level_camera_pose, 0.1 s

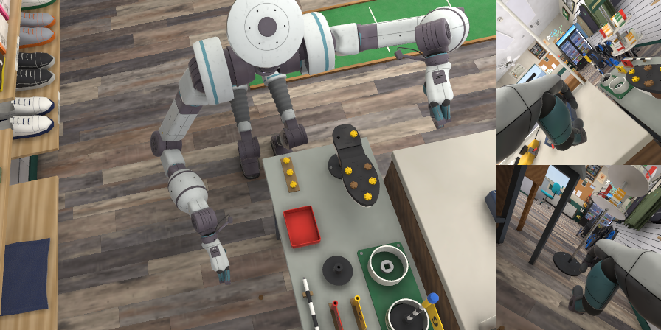R -240 1817 492, 9 94 -33, 24 -35 -91, 20, tips 24 30 133, 25 86 135, 9 54 93. L 468 1200 779, 19 92 -34, 0 35 94, 13, tips 24 -35 133, 26 -82 135, 9 -54 93. Base. Camera 2255, -7 88 48, 100 8 0
R440954373509594467524465409020t500500500i500500500m500500500 L617800445519592466500535594013t500500500i500500500m500500500 B500500500

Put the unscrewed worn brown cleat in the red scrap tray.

R440958373509594466524465409020t500499500 L617800445519592466500534594013i500501500
